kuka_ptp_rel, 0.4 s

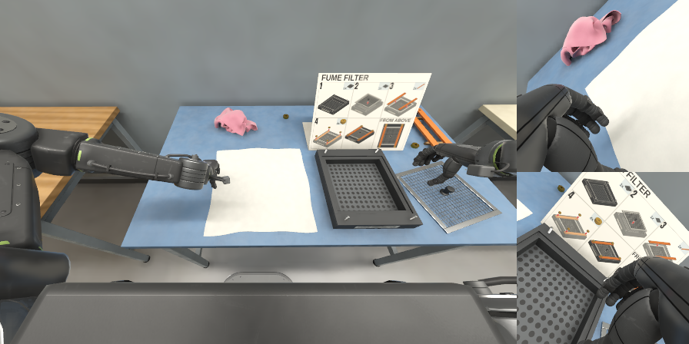R joints 1 144 -40 129 43 2 85, 377 -425 220, 0 0 -100, 100 0 0, 47, tips 12 9 105, 18 69 106, 3 69 105, -10 70 102, -23 71 92. L joints 95 45 -126 126 31 -66 105, 457 152 61, 0 0 -100, -100 -3 0, 48, tips 12 -9 105, 18 -69 105, 3 -70 105, -10 -70 102, -24 -71 92. Torso joints 771. Base. Head 0 55. Camera 125 0 580, 57 0 -82, 0 -100 0

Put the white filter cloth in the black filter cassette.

R: PTP_REL {A1 0.31, A2 0.15, A3 -0.15, A4 0.35, A5 0.00, A6 -0.09, A7 -0.03}
R: GRIP(47.3)
L: PTP_REL {A1 -0.03, A2 0.06, A3 0.04, A4 0.00, A5 -0.01, A6 0.02, A7 -0.05}
L: GRIP(47.8)
